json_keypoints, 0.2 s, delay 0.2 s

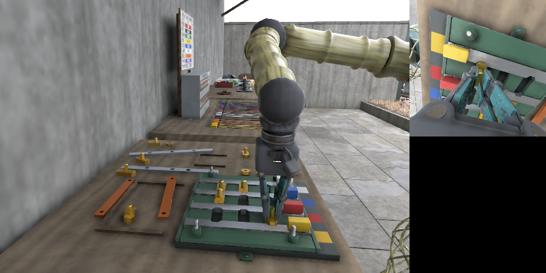R 685 95 62, -3 -13 -99, 97 -25 0, 11. Base. Camera 907 664 373, -13 -96 -26, -99 13 1
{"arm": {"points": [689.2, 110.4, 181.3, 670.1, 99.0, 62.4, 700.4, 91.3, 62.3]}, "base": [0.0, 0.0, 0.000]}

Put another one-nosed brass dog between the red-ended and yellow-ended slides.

{"arm": {"points": [683.6, 90.9, 169.2, 673.8, 92.9, 49.1, 693.7, 87.9, 49.2]}, "base": [0.1, 0.0, 0.000]}
